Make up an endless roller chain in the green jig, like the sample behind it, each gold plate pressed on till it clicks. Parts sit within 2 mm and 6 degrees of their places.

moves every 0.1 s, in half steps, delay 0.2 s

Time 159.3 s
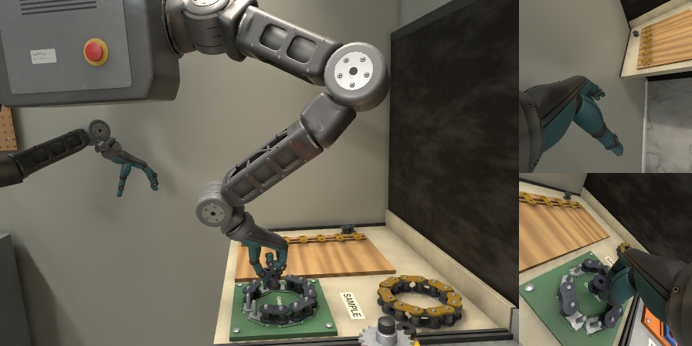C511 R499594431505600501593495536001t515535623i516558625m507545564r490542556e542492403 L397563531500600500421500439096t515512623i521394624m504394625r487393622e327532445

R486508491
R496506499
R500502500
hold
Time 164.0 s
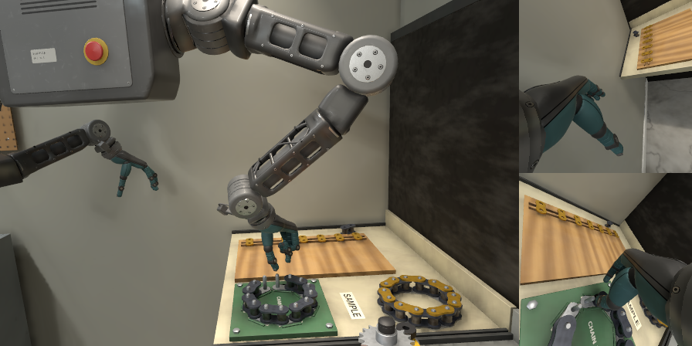C511 R511595457510600498564496577019t515523624i515570625m506543574r490540566e551486416 L397563531500600500421500439096t515512623i521394624m504394625r487393622e327532445

R568500605496458492500
R570500605498458493500
R571500603498458493500
R571500603498456493500
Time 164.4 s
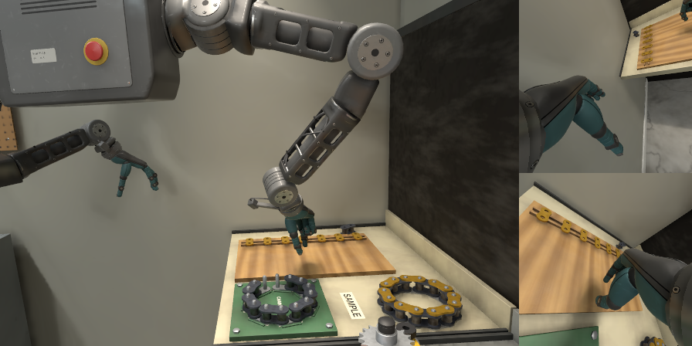C511 R526595480515599499536496593019t515523624i515570625m506543574r490540566e557477426 L397563531500600500421500439096t515512623i521394624m504394625r487393622e327532445

R568500605498456493500
R568500605499458491500
R567500602500458492500
R560500590500462494500
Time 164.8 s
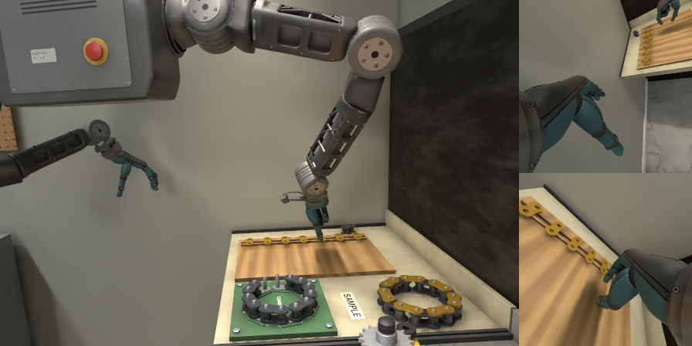C511 R541595503521598503504496600019t515523624i515570625m506543574r490540566e558475430 L397563531500600500421500439096t515512623i521394624m504394625r487393622e327532445

R555500580500466494500
R548502574502470494500
R544500566502472494500
R541500559501476496500
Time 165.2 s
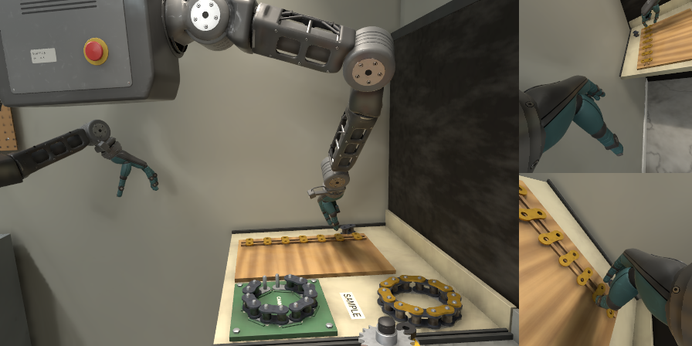C511 R554595522524596509477496597019t515523624i515570625m506543574r490540566e557480435 L397563531500600500421500439096t515512623i521394624m504394625r487393622e327532445

R542498559503476497500
R546498569504474495500e490516560
R552500577502470494500e482530566
R544510566502472494500e474540563
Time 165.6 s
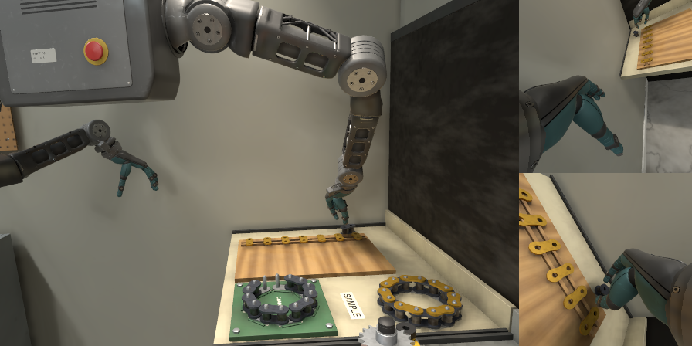C511 R563595536525595516458496591019t515523624i515570625m506543574r490540566e556482446 L397563531500600500421500439096t515512623i521394624m504394625r487393622e327532445

R532522545501480496500e469544551
R516526522501490498500
R505524506
R502512501
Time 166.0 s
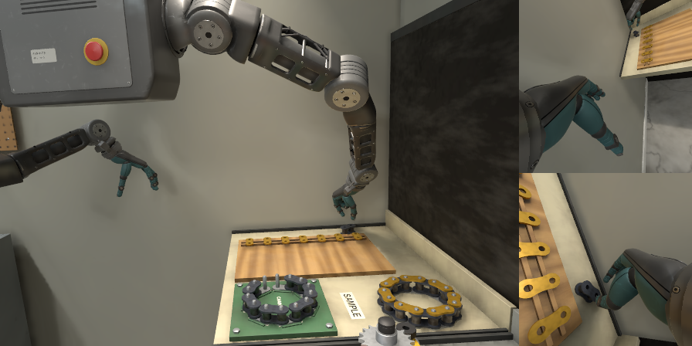C511 R571598548525595522443496582019t515523624i515570625m506543574r490540566e551490459 L397563531500600500421500439096t515512623i521394624m504394625r487393622e327532445

hold
R502500501
hold
hold
hold
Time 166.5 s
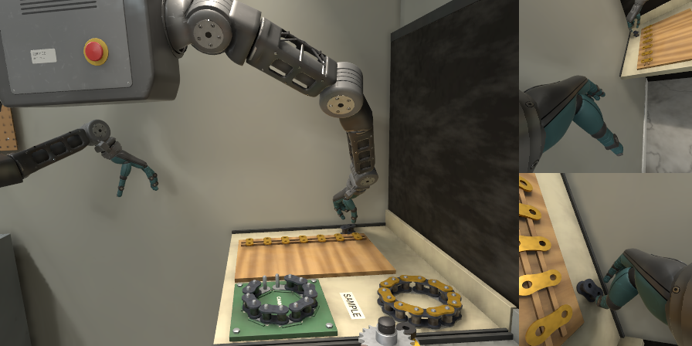C511 R572600549525594522442496582019t515523624i515570625m506543574r490540566e549494461 L397563531500600500421500439096t515512623i521394624m504394625r487393622e327532445

hold
R500510500
R498522499501502503500
R494532498
R497534497
R500530500
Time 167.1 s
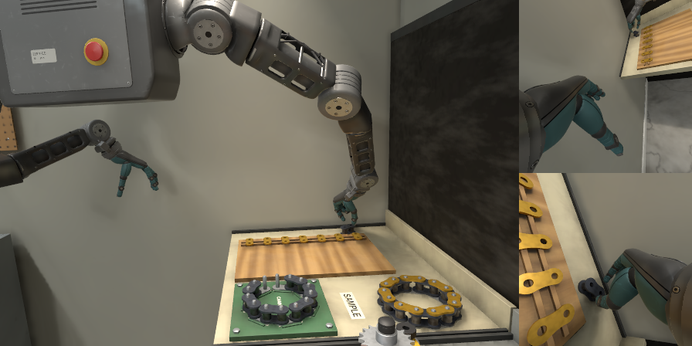C511 R572603549524594522443496582019t515523624i515570625m506543574r490540566e547496462 L397563531500600500421500439096t515512623i521394624m504394625r487393622e327532445

R499526502i500499500
R500520500t500505499i500495499m500500499r500500499
R500512500t499500500i500499500m500501500r500500501
Rt500504499i500496499m500500499r500500499
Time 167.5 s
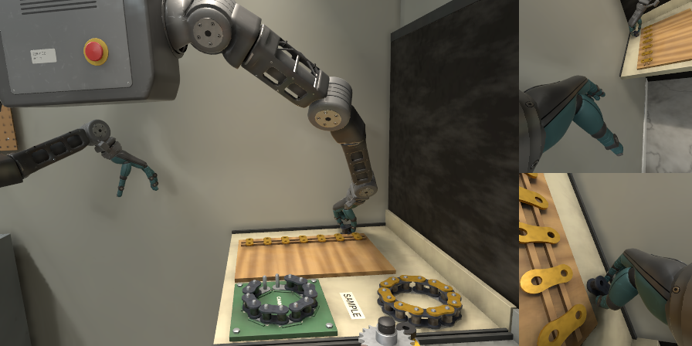C511 R571609548524595522443495582019t515523624i515570625m506543574r490540566e542502465 L397563531500600500421500439096t515512623i521394624m504394625r487393622e327532445

Rt501508499i501492499m500500497r500500497
Rt501511498i501488497r500500497
Rt501507499i501493499m500500497r500500497
Rt500506499i500495499m500500497r500500497
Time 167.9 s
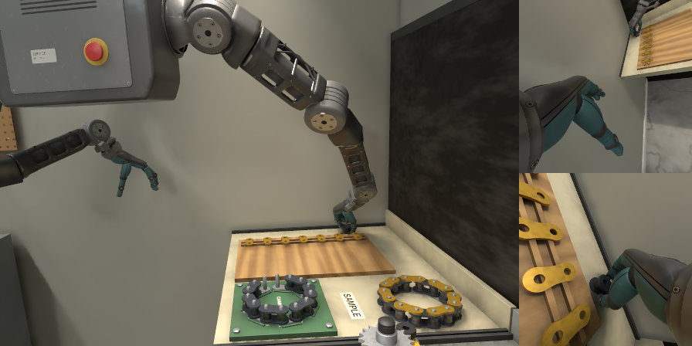C511 R571611548524595522443495582012t515527623i516566625m506543573r490540565e541503466 L397563531500600500421500439096t515512623i521394624m504394625r487393622e327532445

Rt500500501i500500501m500500497
Rt500501500m500500497r500500497
Rt500502500i500498500m500500497r500501497
Rt500504499i500497499m500500497
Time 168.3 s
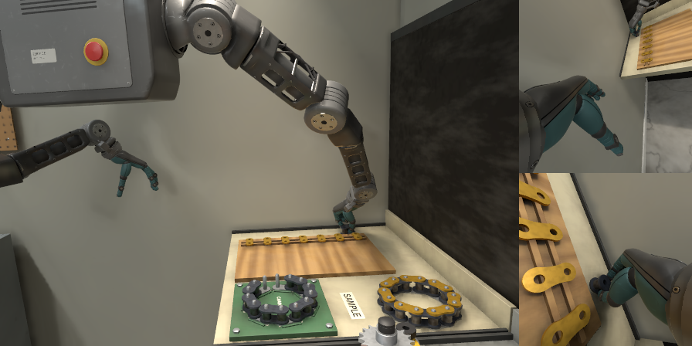C511 R571611548524595522443495582002t515534623i516559624m506543568r490540561e541503466 L397563531500600500421500439096t515512623i521394624m504394625r487393622e327532445

Rt500505499i500496499r500501498
R500496500t501507498i501494498m500501498r500501498
R500488500i501493498
R502472501t501504499i501495498m500501498r500501499
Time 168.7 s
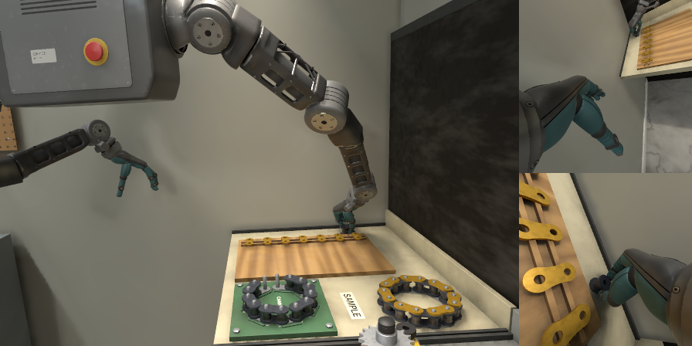C511 R571611548524595522443495582002t515534623i516559624m506543565r490541558e541503466 L397563531500600500421500439096t515512623i521394624m504394625r487393622e327532445

R503450503t500501501i500498500m500501500r500501500
R502436501t500501500m500500501r500500501
R501432498t500502499i500497499
R499444497t500505498i500495498
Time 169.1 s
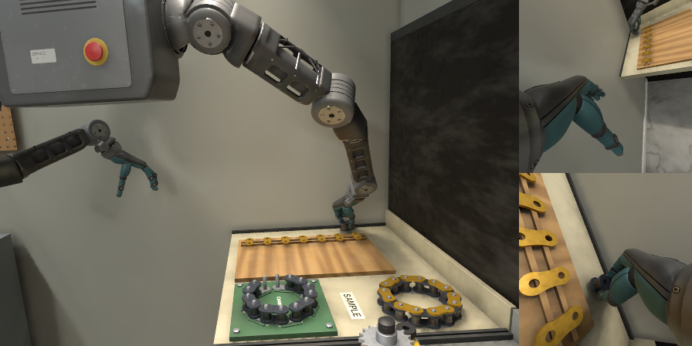C511 R571605549524594522443495582001t515535623i516559624m506545563r490543556e546498462 L397563531500600500421500439096t515512623i521394624m504394625r487393622e327532445

R500462500t501506498i501494498m500501500
R499480502t500507498i501494498m500501499r500501499
Rt500508498i501493498
R500498500i501492497
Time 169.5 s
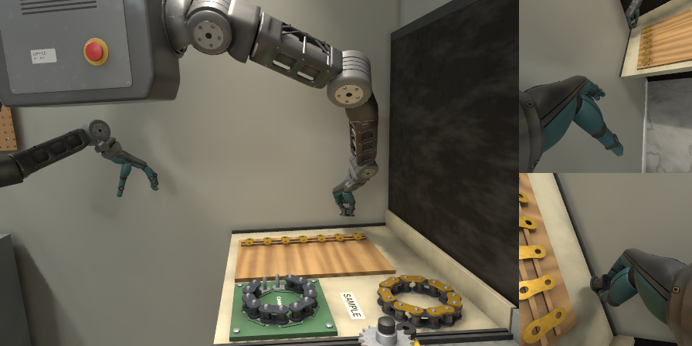C511 R571593548524594522443495582001t515535623i516558624m506544564r490542557e553487457 L397563531500600500421500439096t515512623i521394624m504394625r487393622e327532445

Rt501508498i501491497
hold
hold
Rt501509497e498508493
